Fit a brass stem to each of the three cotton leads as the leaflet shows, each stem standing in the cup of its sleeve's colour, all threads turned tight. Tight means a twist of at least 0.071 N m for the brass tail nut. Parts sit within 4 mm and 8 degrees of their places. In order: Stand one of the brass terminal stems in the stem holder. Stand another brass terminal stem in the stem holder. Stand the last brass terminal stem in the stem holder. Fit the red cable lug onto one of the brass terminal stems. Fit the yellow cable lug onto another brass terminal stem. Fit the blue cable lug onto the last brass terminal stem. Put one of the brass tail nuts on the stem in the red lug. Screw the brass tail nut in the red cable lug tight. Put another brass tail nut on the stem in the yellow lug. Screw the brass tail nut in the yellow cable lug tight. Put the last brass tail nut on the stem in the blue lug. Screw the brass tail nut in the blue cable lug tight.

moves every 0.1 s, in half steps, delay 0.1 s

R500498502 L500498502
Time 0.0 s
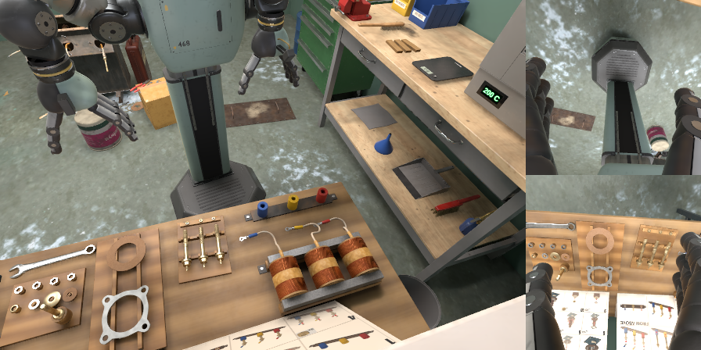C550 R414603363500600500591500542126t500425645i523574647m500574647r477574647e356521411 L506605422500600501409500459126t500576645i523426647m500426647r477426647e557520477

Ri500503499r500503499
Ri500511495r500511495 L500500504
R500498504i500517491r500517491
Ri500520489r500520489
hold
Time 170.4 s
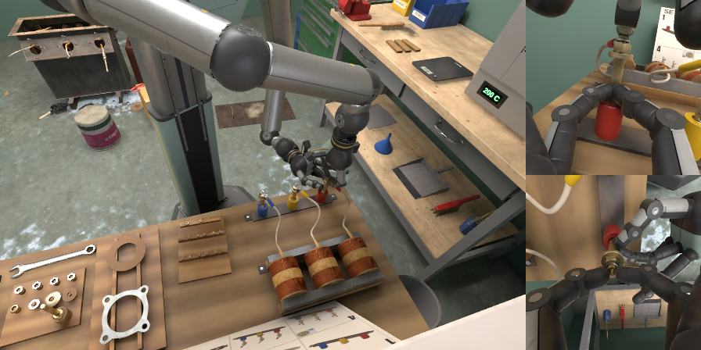C550 R553660386498600504477495597005t500487630i523592638m500510631r477593637e492557361 L551674388543481412410490458000t500507644i523407637m500494648r477407637e519622490

R496502498498616502500i500496502r500493504
R496502498498616504500
R498502500498618504500i500500499r500494503
R498502500496618502500i500497502
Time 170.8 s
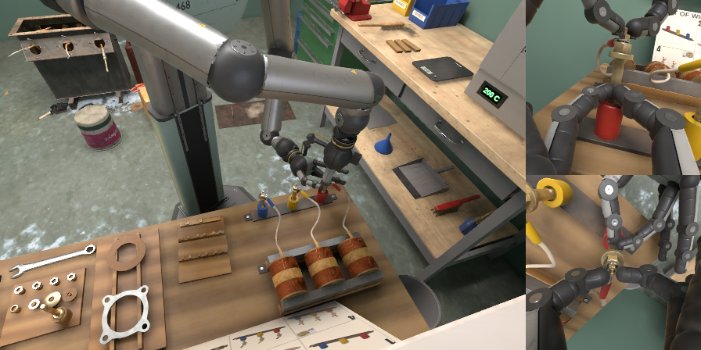C550 R553660385498600504560498580005t500487630i523586642m500510631r477585642e490563361 L551674388543481412410490458000t500507644i523407637m500494648r477407637e519622490

R496502500496618502500i500495503r500495502e495518506
R496502500498618504500
R496502500500588502500i500498501r500497501
R496502500500540500500
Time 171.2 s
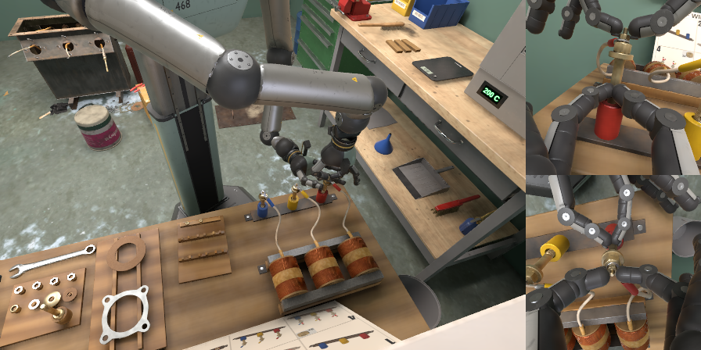C550 R553660385497600504600503505005t500487630i523583643m500510631r477579644e489567362 L551674389543481412410490458000t500507644i523407637m500494648r477407637e519621490

Ri500499500
hold
Rt500515489m500476483
Rt500508495m500488493
R498500500500500500500t500499500i500501500m500499500
Rm500501500e504490502
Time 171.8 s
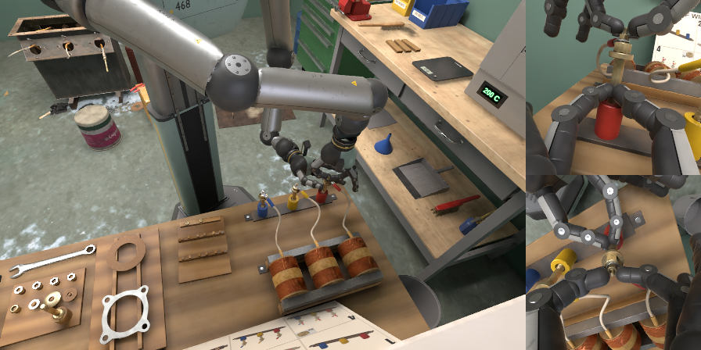C550 R553660385498600504599503487005t500487630i523581644m500510631r477578645e488568362 L551674389543481412410490458000t500507644i523407637m500494648r477407637e519621490

R498498500
R496496500500482498500t500498500m500502500e508480495
R496498500502454498500i500504498m500503500r500505498
R498498498502424498500i500508495r500509495e508472499
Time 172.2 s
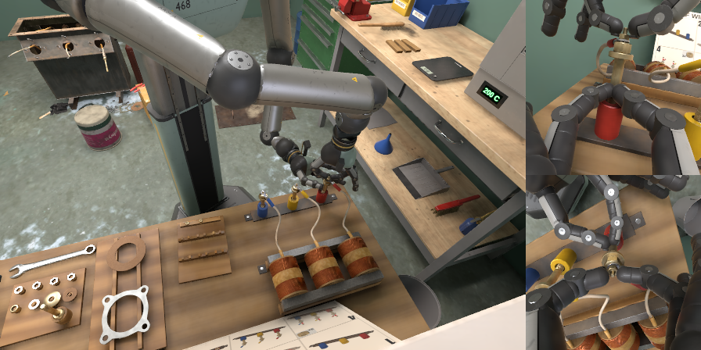C550 R553660385498600504600503492007t500487629i523582644m500511631r477578645e489566361 L551674388543481412410490458000t500507644i523407637m500494648r477407637e519621490

R498498498504400498500i500511493m500501500r500516491
R498496498504386496500t500500499i500510493r500516490
R498498500504384496500i500511492r500514490
R498498500502386496500i500510492r500510493
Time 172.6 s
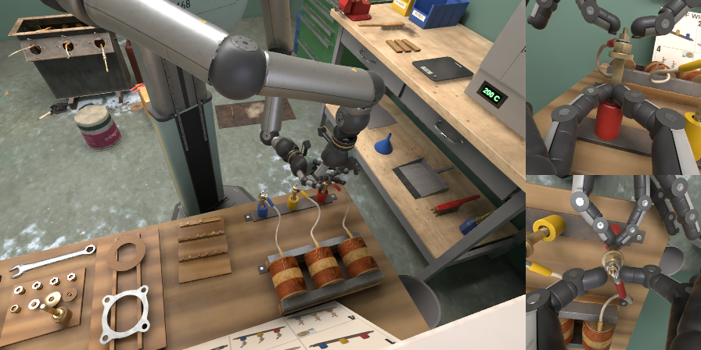C550 R553659385498600504581499559010t500485629i523592638m500513631r477592637e491560360 L551674389543481412410490458000t500507644i523407637m500494648r477407637e519621490

R498498498502388496500m500500499r500506495
R496498498502388498500i500505496r500504497
R496498498504386498500
R498498498504386496500
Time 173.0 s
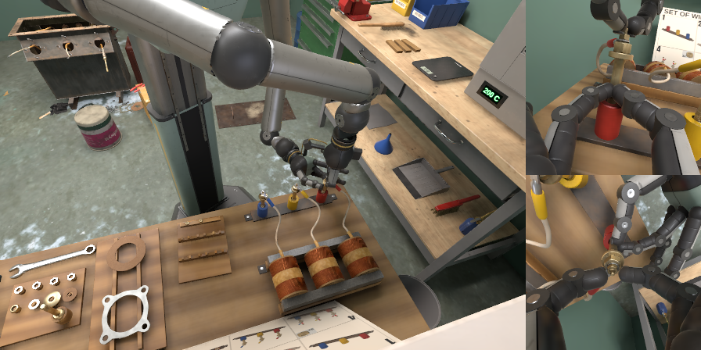C550 R553659386497600504508496600010t500485629i523601630m500513631r477601630e492555361 L551674388543481412410490458000t500507644i523407637m500494648r477407637e519621490

R498498496504382496500
R496500498504384496500
R496502498502390496500
R496500496502412498500e502492506
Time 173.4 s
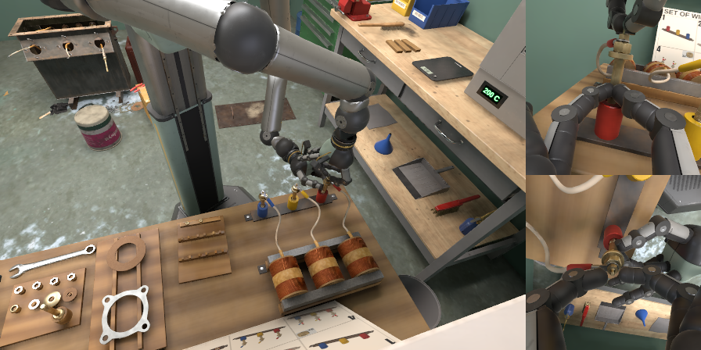C550 R553659386498600505428495569010t500485629i523603629m500513630r477602629e494548362 L551674389543481412410490458000t500507644i523407637m500494648r477407637e519621490

R498498498502454498500
hold
hold
hold
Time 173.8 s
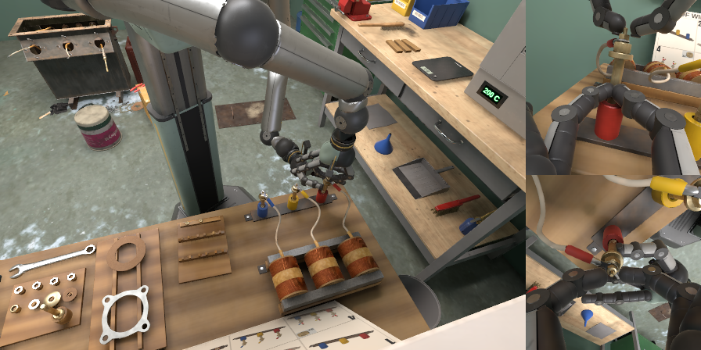C550 R553660386498600504406496535010t500485629i523602629m500513630r477602629e494547362 L551674388543481412410490458000t500507644i523407637m500494648r477407637e519621490

R498502500t500503500m500497500
Rt500505500m500495500
Re502510502
R498500500500504500500t500499500m500495500
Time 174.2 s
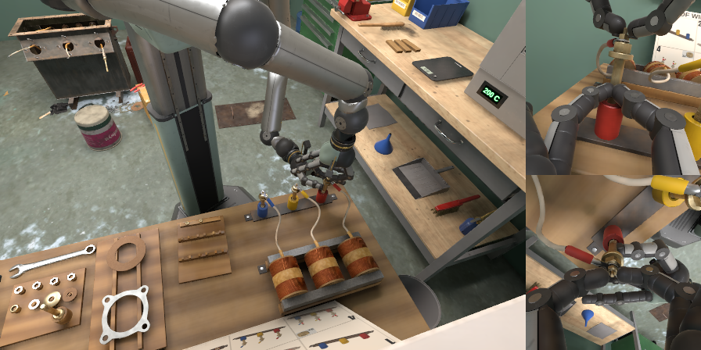C550 R553660386498600504406497535006t500487629i523602629m500510631r477602629e494547362 L551674388543481412410490458000t500507644i523407637m500494648r477407637e519621490

R498502500500528500500t500502498m500495497r500499501e496520498
R498502500498558502500t500508494i500497503m500486491r500497503
R498502498498588502500t500514490i500494505m500479484r500494505
R498500500498608504500t500515490i500492506m500478483r500493506
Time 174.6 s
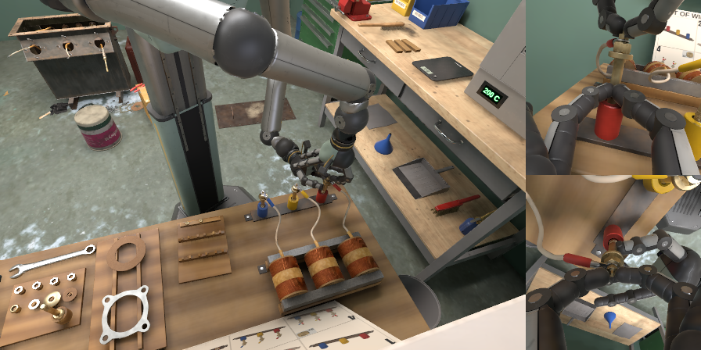C550 R553660386498600504421496562004t500487629i523601630m500509630r477601631e493551361 L551674388543481412410490458000t500507644i523407637m500494648r477407637e519621490

R498500498498612504500t500515490i500493505m500477483r500493505
R498500500498614502500i500494505r500494505e496524500
R498500500498616502500i500493504r500493505
R498500500498616504500i500493504r500493504
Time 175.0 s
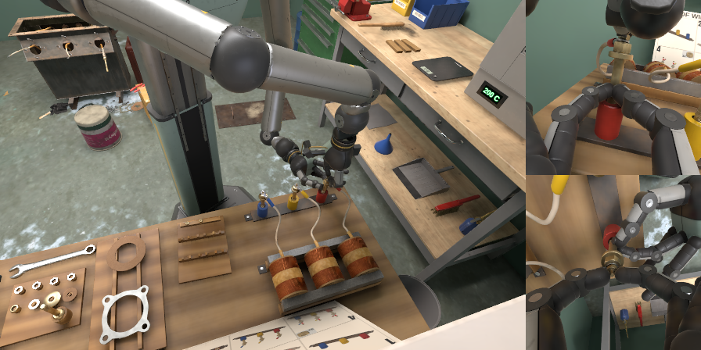C550 R553660386498600504494496600004t500488629i523594637m500509630r477593637e492557360 L551674388543481412410490458000t500507644i523407637m500494648r477407637e519621490

R498500500498616504500i500494504
R496502500498616504500i500493504r500496503
R496502500498616502500i500493504r500494503
R496502500498616502500
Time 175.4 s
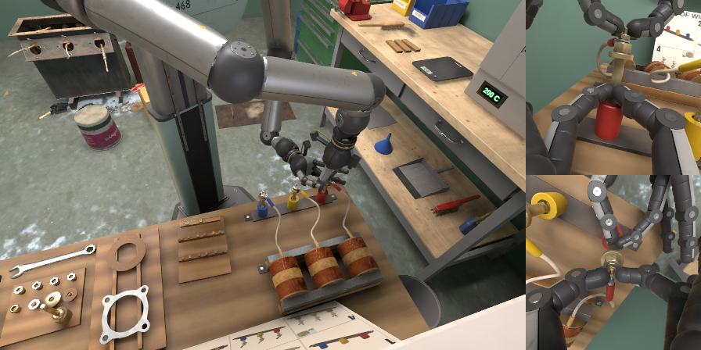C550 R554660385498600504574499567004t500488629i523585642m500509631r477587641e490563361 L551674389543481412410490458000t500507644i523407637m500494648r477407637e519621490

R496502500498616504500i500496502r500499501
R496502502498610504500i500497501r500498501
R498502502498572502500
R498502502500528500500t500515490i500497501r500501499
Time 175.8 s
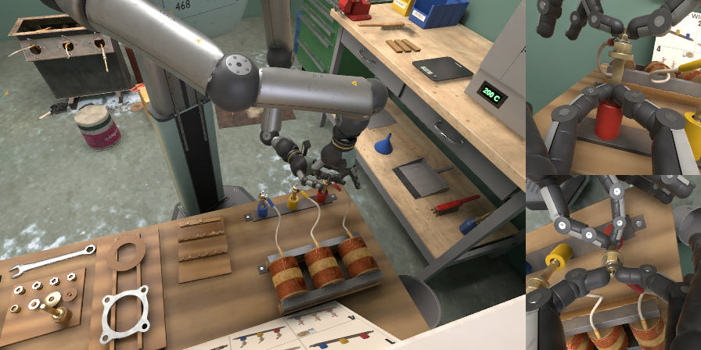C550 R553660385497600504600503492004t500488629i523579644m500509631r477583643e489568362 L551674389543481412410490458000t500507644i523407637m500494648r477407637e519621490

Rr500500499
Rr500499500
Rt500513492m500481487r500498501
R498500502t500505497i500501500m500492496r500501500e504490500
R498498502t500499500m500499500e506486500
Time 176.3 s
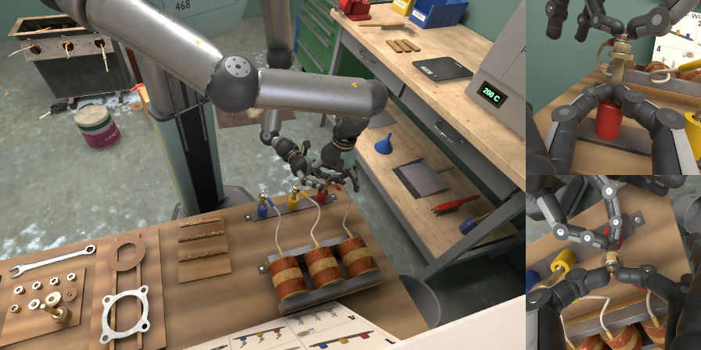C550 R553660385498600504599503486004t500488629i523578645m500509631r477581644e488569362 L551674389543481412410490458000t500507644i523407637m500494648r477407637e519621490

Rm500501500e504490500
R498496502500494500500t500498500
R496496498500472498500i500499500m500502500e508478495
R498496498502444498500t500498500i500504498m500503500r500503498
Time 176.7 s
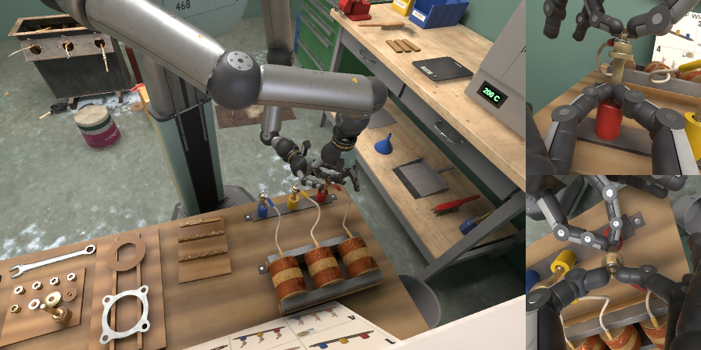C550 R554660386497600504599503488005t500487629i523579645m500510631r477583643e489567362 L551674389543481412410490458000t500507644i523407637m500494648r477407637e519622490

R498498496502416498500t500499500i500513493r500511493
R498498500502396496500i500516491r500513492e508474499
R496498500504386496500i500515491r500513491
R496498498504384498500i500511492r500510492
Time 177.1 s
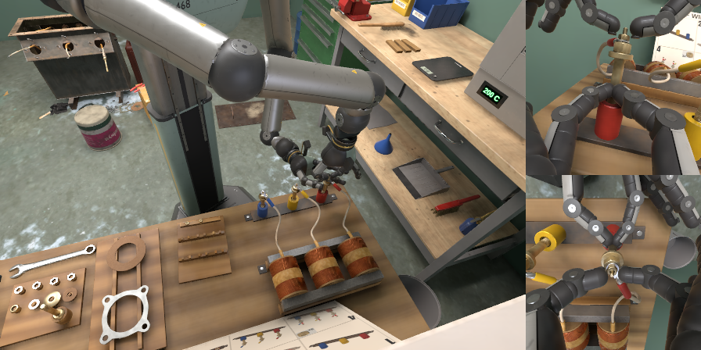C550 R554660386498600504589500545009t500486629i523588640m500512631r477591638e491561361 L551674389543481412410490458000t500507644i523407637m500494648r477407637e519621490

R498498498502384496500i500509493
R498498498502388496500r500507494
R496498498504386496500i500504496r500506495
R496498498504386498500r500503497
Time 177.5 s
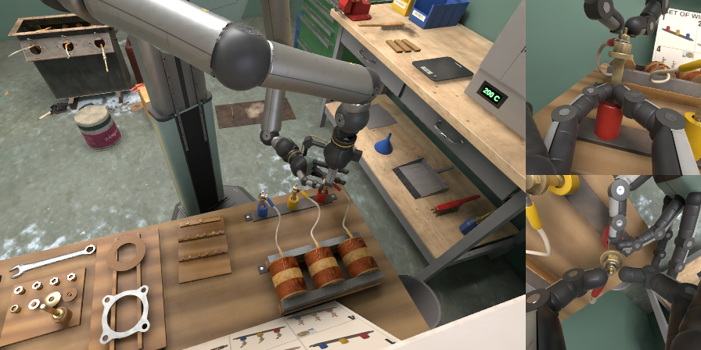C550 R553660386498600504523497597009t500485629i523600631m500513631r477598634e492555361 L551674389543481412410490458000t500507644i523407637m500494648r477407637e519621490

R496500498502384498500r500502498
R498500498502384496500i500504496
R498500496504386496500i500504496
R498500496504392496500i500504496e504486504
